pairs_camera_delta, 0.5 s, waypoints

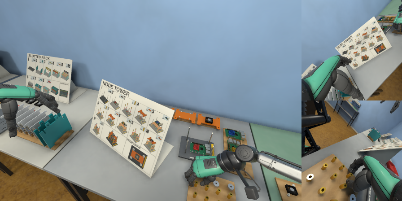R 178 314 549, -6 79 60, -99 -12 5, 23, tips 15 27 124, 24 66 126, 6 66 125, -10 40 66, -21 39 60. L -338 58 424, 0 80 59, -55 50 -67, 96, tips 15 12 123, 21 -106 124, 4 -106 125, -13 -107 122, -28 -104 102. Base. Head 5 34. Camera 612, 0 -80 -59

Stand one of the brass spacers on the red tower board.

R: position x=+0 y=+0 z=+0 rotation rx=+0.1 ry=+0.0 rz=+0.0 grip=-14 thumb thumb_x=+0 thumb_y=+6 thumb_z=+0 index index_x=+0 index_y=-9 index_z=+0 middle middle_x=+0 middle_y=-8 middle_z=+0 ring ring_x=+0 ring_y=+0 ring_z=+0 little little_x=+0 little_y=+0 little_z=+0 | L: position x=+0 y=+0 z=+0 | base forward=+0 left=+0 turn_left=+0.0
